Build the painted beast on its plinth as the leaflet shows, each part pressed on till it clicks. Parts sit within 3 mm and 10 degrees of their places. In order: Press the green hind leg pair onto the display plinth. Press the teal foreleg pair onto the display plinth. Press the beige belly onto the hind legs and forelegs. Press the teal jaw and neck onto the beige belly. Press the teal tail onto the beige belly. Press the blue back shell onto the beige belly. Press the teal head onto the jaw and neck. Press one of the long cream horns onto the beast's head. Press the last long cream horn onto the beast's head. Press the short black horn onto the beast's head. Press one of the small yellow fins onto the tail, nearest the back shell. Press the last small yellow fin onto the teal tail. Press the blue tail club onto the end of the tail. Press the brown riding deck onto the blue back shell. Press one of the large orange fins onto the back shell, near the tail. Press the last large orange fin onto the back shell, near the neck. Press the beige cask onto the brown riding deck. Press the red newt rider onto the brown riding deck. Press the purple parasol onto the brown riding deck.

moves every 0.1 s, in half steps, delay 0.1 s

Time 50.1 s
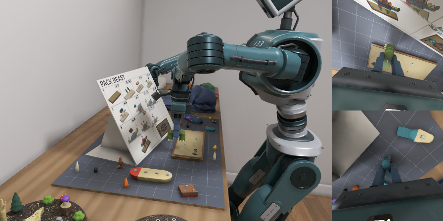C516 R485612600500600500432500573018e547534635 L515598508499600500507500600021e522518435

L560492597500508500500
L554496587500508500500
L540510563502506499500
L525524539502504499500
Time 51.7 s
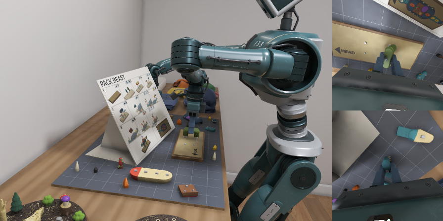C516 R485612600500600500432500573018e547534635 L530604531499600501515499599020e513523463

L501504497
L499506498
L499510498
L499510498
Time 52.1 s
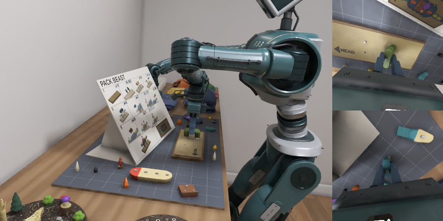C516 R485612600500600500432500573018e547534635 L531605531500600500515500599020e513523463

L498512496
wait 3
L498504496
L498496496
L499494498
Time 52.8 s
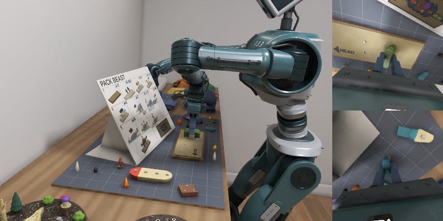C516 R485612600500600500432500573018e547534635 L531605531500600500515500599020e513523463

L499494498
hold
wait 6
L501502502
L501506502
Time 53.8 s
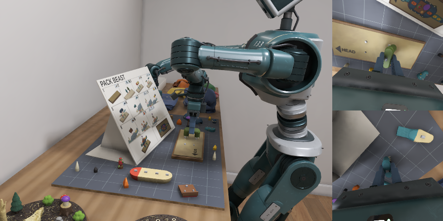C516 R485612600500600500432500573018e547534635 L530604531500600500515500599020e513523463

hold
L500502500
L499504498
L499506498
L499508498
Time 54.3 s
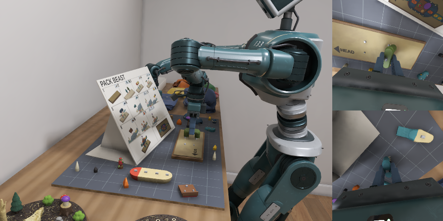C516 R485612600500600500432500573018e547534635 L531605531500600500515500599020e512523463

L499510498
L499512498
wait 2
L499504498
L499496498e500492500
L499494498e500490500
L500494500e499490498
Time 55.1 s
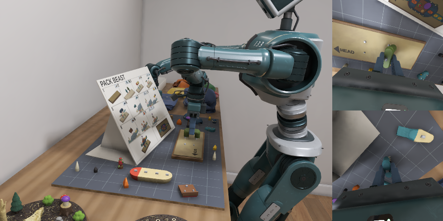C516 R485612600500600500432500573018e547534635 L530605531500600500515500599020e513523463

hold
hold
hold
hold
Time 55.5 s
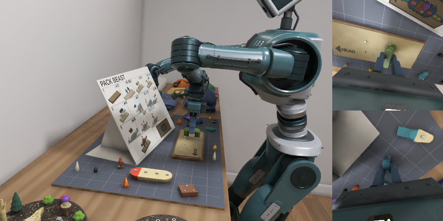C516 R485612600500600500432500573018e547534635 L530604531500600500515500599020e513522464

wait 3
L497502499
L497502499502498499500
L497504499
hold
L499506498
